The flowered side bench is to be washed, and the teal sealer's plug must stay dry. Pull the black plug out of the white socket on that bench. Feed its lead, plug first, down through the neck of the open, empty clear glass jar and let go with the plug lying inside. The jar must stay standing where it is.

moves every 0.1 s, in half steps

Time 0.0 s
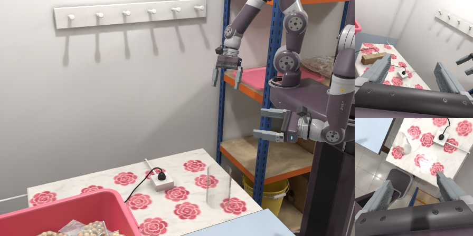C526 R549638613483591462413505550094e601533622 L566634520410506542538468587094e627563503

R502498500 L502498500
R500502500 L502502500
R500508500e500510500 L502508500e500510500
R502518500e502520500 L500518500e500520500
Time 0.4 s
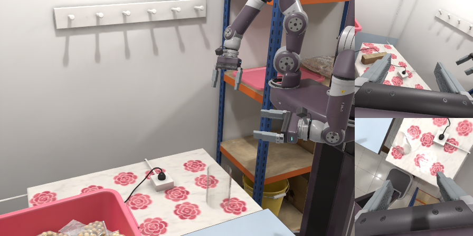C526 R549639613483591462413505550094e601534622 L566635520410506542538468587094e626564503

R502526500e502528500 L500526500e500528502
R500534500e500536500 L502534500e500536500
R500542500e498542500 L502542500e498544498
R502550500e494546501 L502552500e496552496
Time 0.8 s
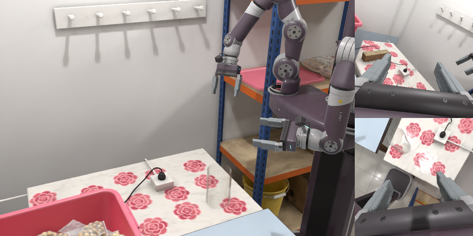C526 R549648613483591462413505550094e601541622 L566644520410506542538468587094e626571502

R502552500e492546503 L500552500e496552496
R502546500e498544502 L500544500e500546500
R502542500e500544500 L500542500e500542500
R502542500e500544500 L502542500e500542500
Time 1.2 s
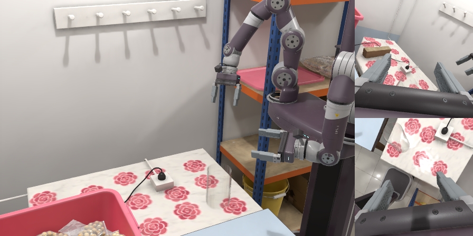C526 R549658613483591462413505550094e600551622 L566655520410506542538468587094e626582502

R502542500e500544500 L502542500e500544500
R500540500e502542500 L502540500e502540502
R500540500e502542500 L502540500e500542502
R502542500e500544500 L502542500e500544500
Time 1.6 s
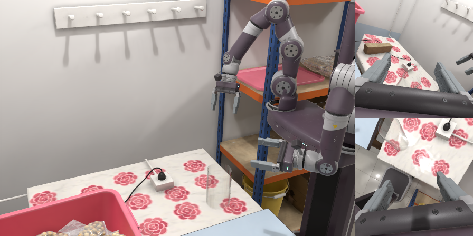C526 R549668613483591462413505550094e600560622 L566664520410506542538468587094e626591502

R502540500e502544500 L500540500e500542502
R500542500e500544500 L500542500e500542500
R500542502e500544500 L502542500e500544500
R502544500e500544500 L502544500e500544500
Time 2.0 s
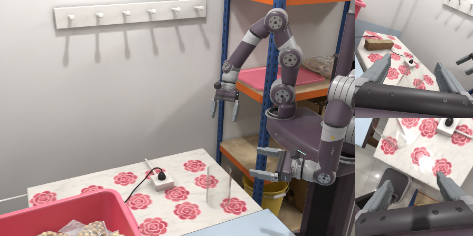C526 R549677613483591462413505550094e600569622 L566673520410506542538468587094e626600502

R502542500e500544500 L500542500e500544500
R502542500e500542500 L500542500e500542500
R500540500e500542500 L502540500e500542500
R500540500e502542500 L502538500e502540500
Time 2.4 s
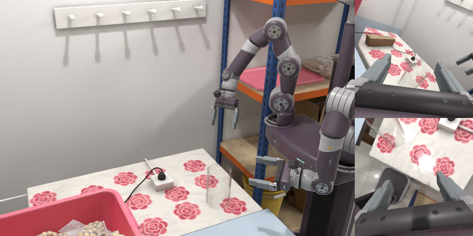C526 R549686613483591462413505550094e600579622 L566682520410506542538468587094e626610502

R502542500e500544500 L502542500e500544500
R502542500e500544500 L500544500e500544500
R500540500e500542500 L500542500e500542500
R500540500e500542500 L502540500e500540502
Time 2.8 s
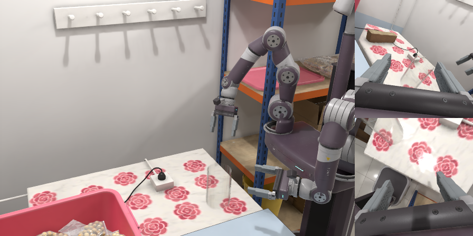C526 R549695613483591462413505550094e600588622 L566692520410506542538468587094e626619502

R502540500e502542500 L502538500e502540502
R502532500e508540499 L502532500e504534504
R502524500e510534497 L500524500e505526507
R502514500e506522499 L500514500e504516504
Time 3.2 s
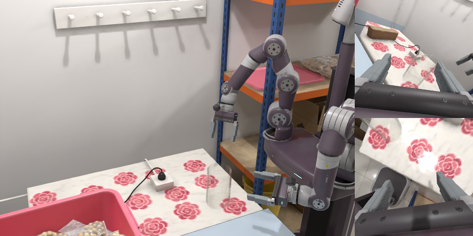C526 R549702613483591462413505550094e601596622 L566698520410506542538468587094e627626503

R500506500
hold
hold
hold
hold
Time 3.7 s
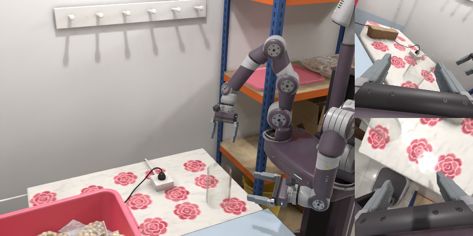C526 R549702613483591462413505550094e601597622 L566698520410506542538468587094e627627503

R482498496498504504500
R459498490495508508492 L502500500
R429498483491512511500
R406498477486516517494
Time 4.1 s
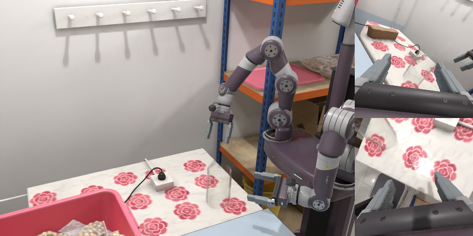C526 R541702611477589460416503554086e597598623 L566698520410506542538468587094e627627503

R392502474484520521500
R388510471484522521494
R388518469484522521500
R393526468482520522494
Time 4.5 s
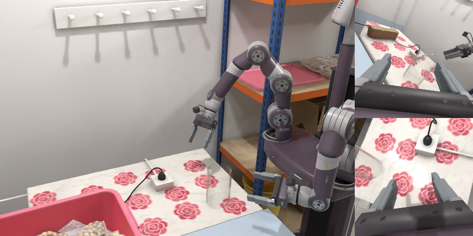C526 R517704605460580455424499565074e583605623 L566698520410507542538468587094e627627503

R401538467480520522500
R409550467480520522494
R421560468482520520500
R436564472482518518500
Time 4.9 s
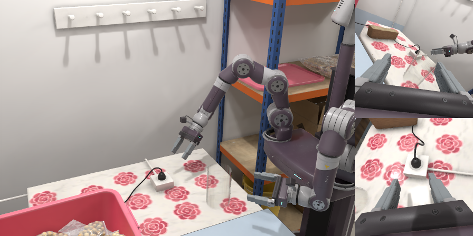C526 R497715597443566451434499575062e568620622 L566698520410507542538468587094e627627503

R458552478486514517500
R475536486491510513500
R491516493
R498504498498502504497
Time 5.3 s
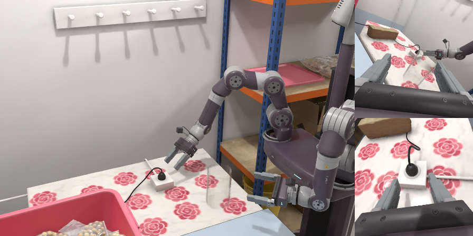C526 R490724594435558451439500580062e562630621 L566698520410507542538468587094e627627503

R502498500500500502497
R502498502500500500500
hold
hold
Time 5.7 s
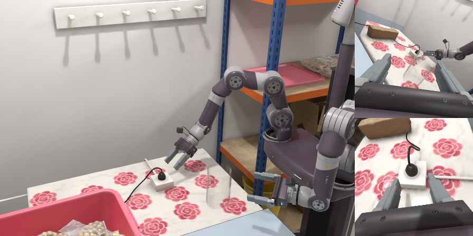C526 R490724594435557450440500580059e562631621 L566698520410506542538468587094e627627503

hold
hold
hold
R502496498
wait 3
R491504491
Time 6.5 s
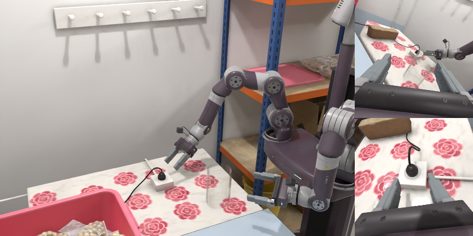C526 R490723594435557451440500580059e562630621 L566698520410506542538468587094e627627503

R478512478500500500496
R467518469
R463520464
R469518469
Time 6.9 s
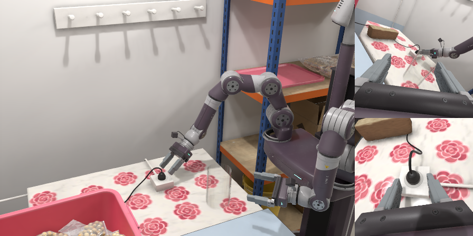C526 R483727588435558450439500580055e557635617 L566698520410507542538468587094e627627503

R476514476
R484512482
R489510489
R494504495
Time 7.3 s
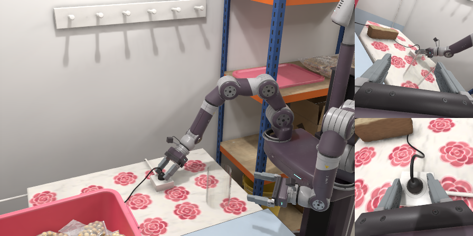C526 R479730583435558450439500580055e554639615 L566698520410507542538468587094e627627503

hold
hold
R502498500500500500460
R502498500500500500460
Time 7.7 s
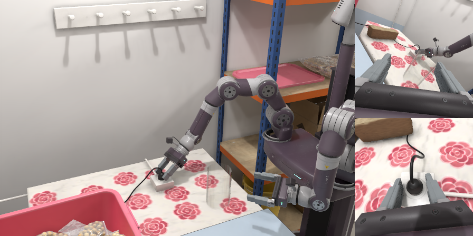C526 R479731583435557450440500580035e554640615 L566698520410506542538468587094e627627503

R502498500500500500465
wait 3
R502486500
R502474500
R502460500500500502500
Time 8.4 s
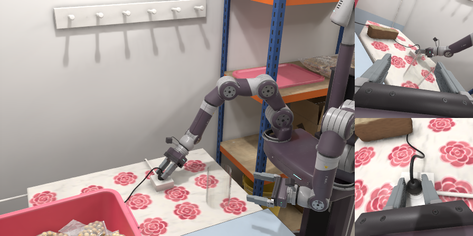C526 R479730583436559451440501580034e555639614 L565699520410507542538468587094e627627503

R498446502
R485444511500504504500
R466466521500508500500
R434484538500512500500
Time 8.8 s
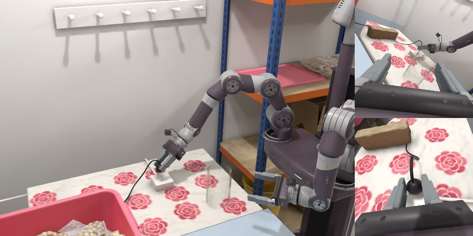C526 R475721585434558452442500581034e556633615 L566698520410506542538468587094e627627503

R411500552500516502500
R406510559500518502500
R404512561500520502500
R404516559500520504500
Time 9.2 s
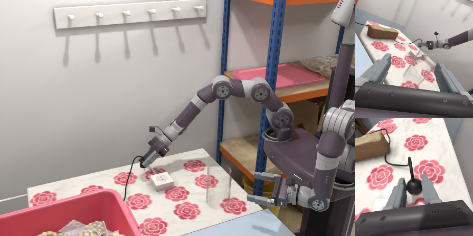C526 R455722597429557460451501587034e547642619 L566698520410507542538468587094e627627503

R404518559500522504500
R406520559500522504500
R408522558502520502500
R424518555502518504500
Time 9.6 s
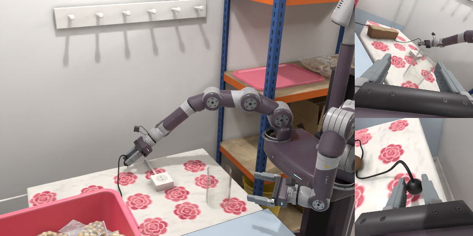C526 R435728609424557470464500593034e538657623 L566698520410507542538468587094e627627503

R445512549500516504500
R466504543500512504500
R482502540500510504500
R494502540500508504500
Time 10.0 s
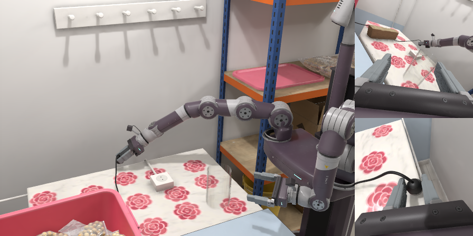C526 R427730618420556477472500596034e535668626 L566698520410507542538468587094e627627503

R500502538500506502500
R502500540500506502500
R502500540500508502500
R502500540500508502500
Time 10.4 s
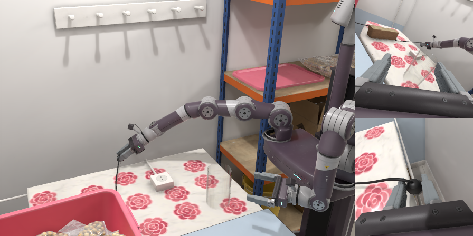C526 R427731626419555480475500597034e535669629 L566699520410506542538468587094e627627503

R503500536
R504498524498504500500
hold
hold
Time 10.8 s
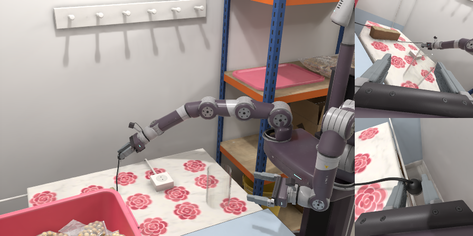C526 R427732630418555481478500597034e536670631 L565698520410507542538468587094e627627503

R502494504
hold
hold
R501502510500504504500
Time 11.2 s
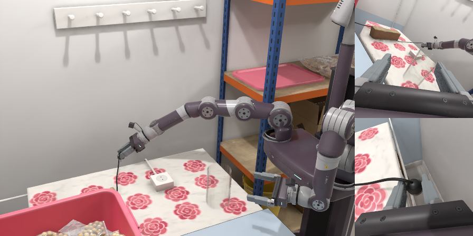C526 R427732630418555481478500597034e536670631 L566698520410507542538468587094e627627503

R496508518500508504500
R494512524499512506500
R494512526499512506500
R494510526499510506500
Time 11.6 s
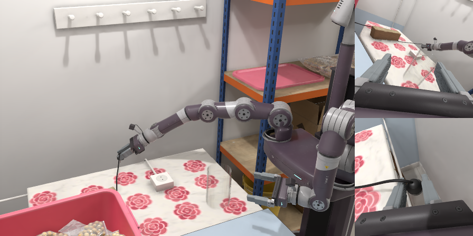C526 R425735634416552486484499599034e536675631 L566699520410507542538468587094e627627503

R494508524497510506500
hold
R501498508
hold
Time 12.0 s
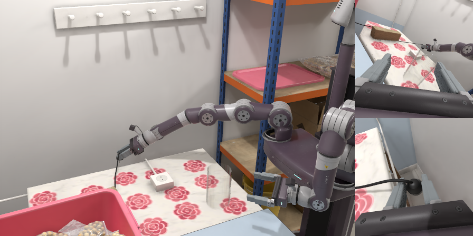C526 R424736636414550489487500599034e536679632 L565698520410507542538468587094e627627503

hold
R503498514500502502500
R502498522500504502500
R504500526500506502500
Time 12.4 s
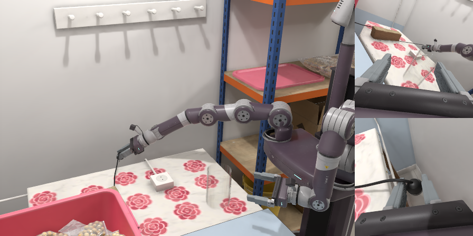C526 R424737639414549490489500599034e536679633 L566699520410507542538468587094e627627503

R504498522
R503496514
hold
R503496506498502502500
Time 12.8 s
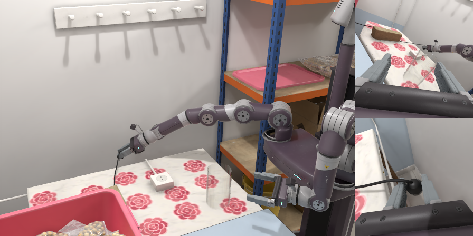C526 R424737640413549491490499599034e536680634 L566698520410507542538468587094e627627503

hold
hold
R499482492500498502500
R496464480500496502500
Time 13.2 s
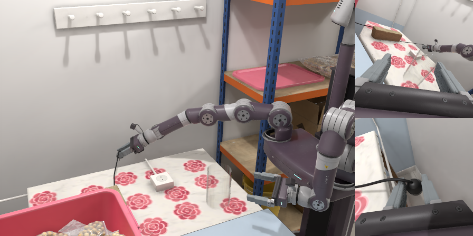C526 R423735639413548490489500599034e537680633 L565698520410507542538468587094e627627503

R494440461500492504500
R491420445497488506500
R490410433497486508500
R489406429497486508500
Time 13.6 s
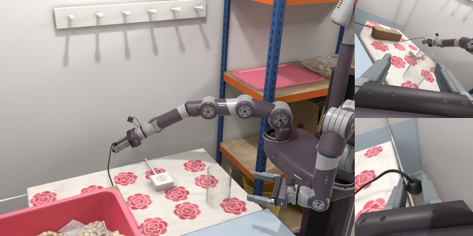C526 R421719628412544482480500598034e536669630 L566698520410506542538468587094e627627503

R491408423497486508500
R494410419497484508500
R496414415497484508500
R500416414497484510500
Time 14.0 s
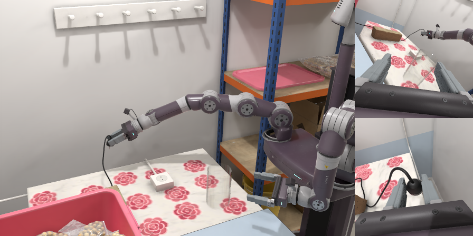C526 R419701611412538472470500595034e536659624 L565698520410507542538468587094e627627503

R502418410495484512500
R505422408495486512500
R507424408495486510500
R506426410495486510500
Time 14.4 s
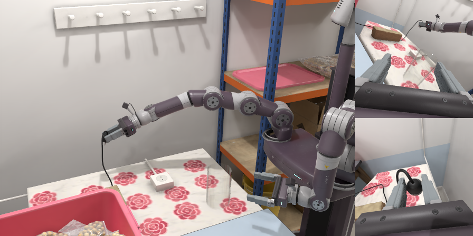C526 R420685591413531462460500592034e538652617 L566698520410506542538468587094e627627503

R506430420497486510500
R506438436497488510500
R504444460495492508500
R504446480495496508500
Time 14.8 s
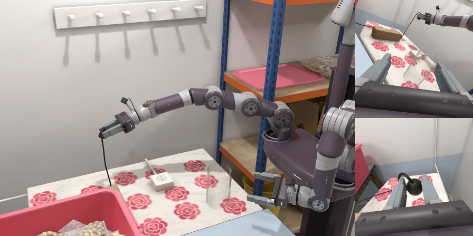C526 R420674579415526455453500588034e538649612 L565699520410507542538468587094e627627503

R503444494495496508500
R502442500495498508500
R502444502493498507500
R502444500493498507500
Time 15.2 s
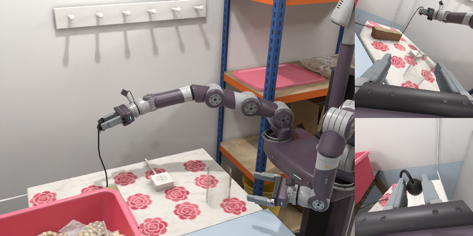C526 R420662579414520453452500587034e539647612 L566698520410507542538468587094e627627503

R502450500495498508500
R502468500498498504500
R502480500
hold
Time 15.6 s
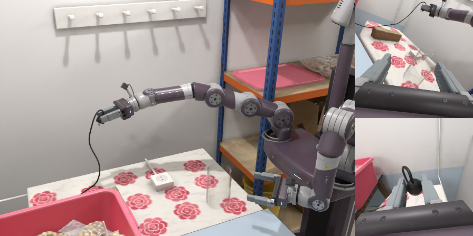C526 R420656579414518451451500587034e539647612 L566699520410507542538468587094e627627503

R504498500500500502500
hold
hold
hold
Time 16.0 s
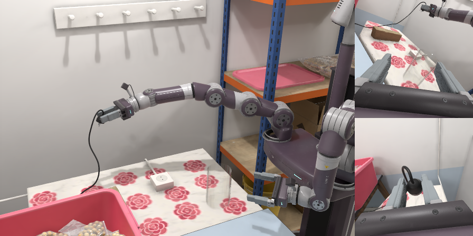C526 R420656579414517451451500587034e539647612 L566698520410506542538468587094e627627503

hold
hold
hold
hold
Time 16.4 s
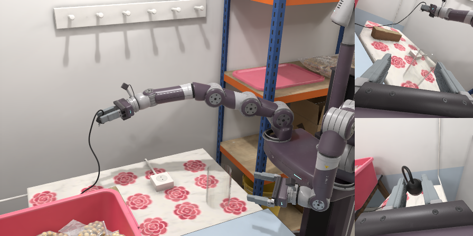C526 R420657579414517451451500587034e539646612 L566698520410507542538468587094e627627503

R508476501
R512452501
R520424502500502500500
R526404502
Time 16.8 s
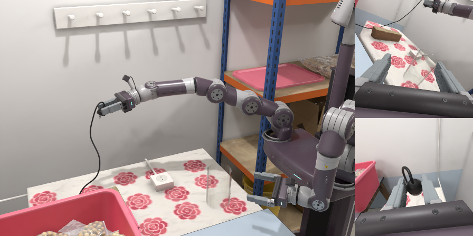C526 R423645579414517452451500587034e541642613 L565698520410507542538468587094e627627503

R532390503500502500500
R534388505
R540390506500502500500
R545396508
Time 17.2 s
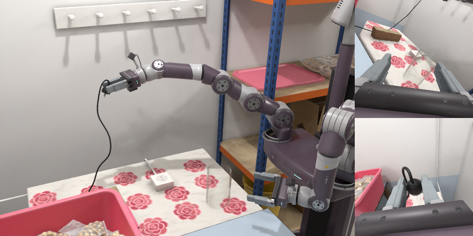C526 R430622580413517453452500588034e546632613 L565698520410506542538468587094e627627503

R555398509500502500500
R563402512500502500500
R571408513500502500500
R577414513500502500500
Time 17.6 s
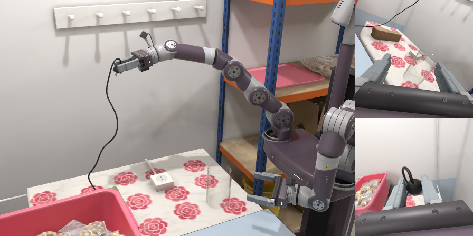C526 R443602583413517455454500589034e557617614 L566698520410506542538468587094e627627503

R583422514500502500500
R587428516500502500500
R589434516500502498500
R587440516
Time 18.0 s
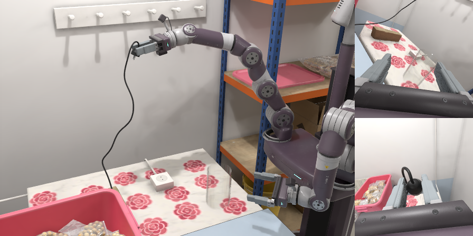C526 R462587586412517456456500590034e575604615 L566698520410506542538468587094e627627503

R569454513
R545470508502502500500
R522486504
R508494501500500500500
